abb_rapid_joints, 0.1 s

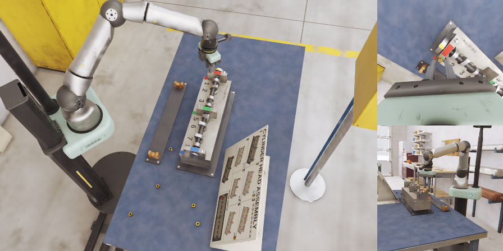R joints -14 47 -52 80 38 71 145, 612 -169 192, 0 0 -100, -11 -99 0, 21. Torso joints 575. Base. Camera 64 -971 1347, 23 46 -86, 83 -55 -7
MoveAbsJ [-14.4,46.9,-52.4,79.9,37.5,71.2,145.1], vmax, fine, tool0;
g_MoveTo 21.4;
Set_torso [575.1];
Set_base [0.0,0.0,0.0];

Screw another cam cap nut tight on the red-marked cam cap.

MoveAbsJ [-13.4,42.2,-50.4,85.6,33.8,68.1,129.3], vmax, fine, tool0;
